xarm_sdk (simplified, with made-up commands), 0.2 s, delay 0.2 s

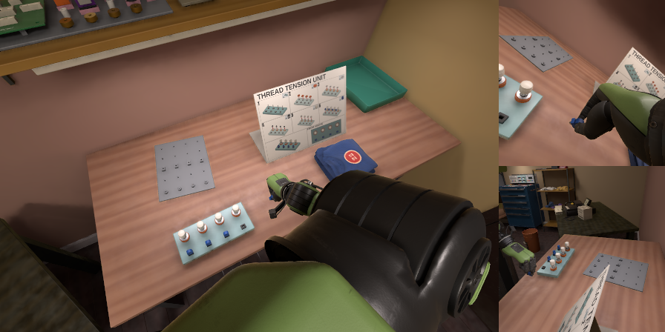R 312 -332 106, 2 -3 -100, 95 -31 3, 0, tips 16 38 124, 16 55 125, 7 45 62, -11 43 56. Base. Head -40 57. Camera 103 -45 836, 41 -35 -84, -64 -77 0
arm.set_servo_cartesian([311.7, -332.1, 106.1, 178.3, 1.4, 71.9])
arm.set_gripper_position(0)
arm.move_thumb(15.5, 37.8, 124.0)
arm.move_index(16.4, 55.3, 125.2)
arm.move_middle(6.7, 45.2, 62.5)
arm.move_ring(-10.7, 42.8, 55.7)
base.move(0.0, 0.0, 0.0)
head.move(-40.0, 57.3)

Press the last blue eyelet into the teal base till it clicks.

arm.set_servo_cartesian([304.5, -247.0, 82.7, 176.7, -10.3, 70.6])
arm.move_thumb(18.4, 54.4, 118.1)
arm.move_index(19.1, 39.3, 118.3)
arm.move_middle(6.7, 45.2, 63.2)
arm.move_ring(-10.7, 42.4, 55.8)
head.move(-40.0, 57.4)
